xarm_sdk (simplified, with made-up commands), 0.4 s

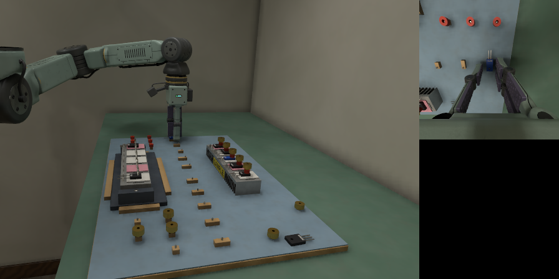R 664 -27 39, 0 0 -100, 37 93 0, 27. Base. Camera 214 -783 292, 58 76 -29, 80 -60 5
arm.set_servo_cartesian([663.9, -26.7, 39.1, -179.7, -0.1, 158.6])
arm.set_gripper_position(189)
base.move(0.0, 0.0, 0.0)

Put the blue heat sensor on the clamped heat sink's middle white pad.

arm.set_servo_cartesian([663.0, -27.1, 37.6, -179.7, -0.1, 158.6])
arm.set_gripper_position(61)
base.move(-0.2, 0.0, 0.0)
